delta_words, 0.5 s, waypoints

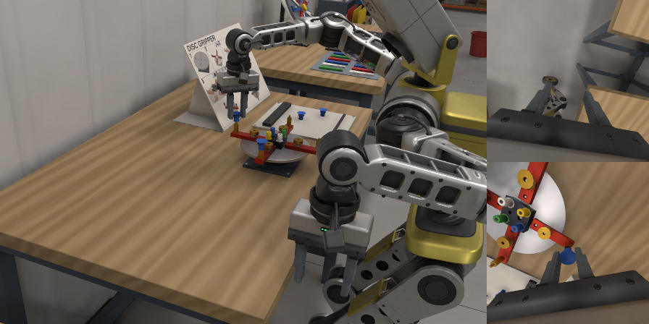R 7 535 1355, 1 100 0, -92 1 -39, 27. L 145 500 600, 0 100 0, -93 0 37, 61. Base. Camera 662, 2 45 89, 100 -5 0

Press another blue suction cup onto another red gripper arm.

R down 12 close 27 L right 0 B500500500
